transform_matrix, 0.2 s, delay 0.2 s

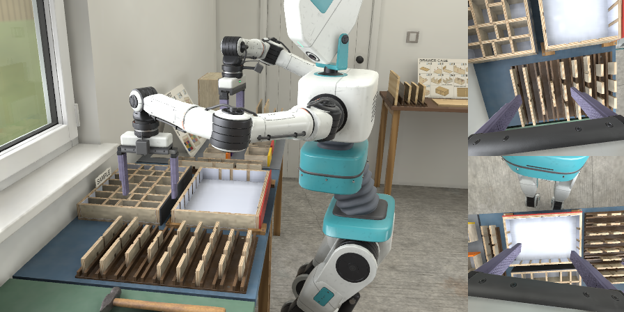R 368 52 272, 0 0 -100, 0 100 0, 128. L 481 402 165, 0 0 -100, -98 -20 0, 128. Base. Camera -151 1438 666, 33 -89 -32, -94 -35 0
right matrix: -1.000 0.000 0.000 0.368 0.000 1.000 0.001 0.052 0.000 0.001 -1.000 0.272; gripper: 0.128
left matrix: 0.202 -0.979 0.002 0.481 -0.979 -0.202 -0.002 0.402 0.002 -0.002 -1.000 0.165; gripper: 0.128
base: 0.000 0.000 0.000

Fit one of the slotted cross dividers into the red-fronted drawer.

left matrix: 0.202 -0.979 0.002 0.541 -0.979 -0.202 0.003 0.414 -0.003 -0.003 -1.000 0.124; gripper: 0.056
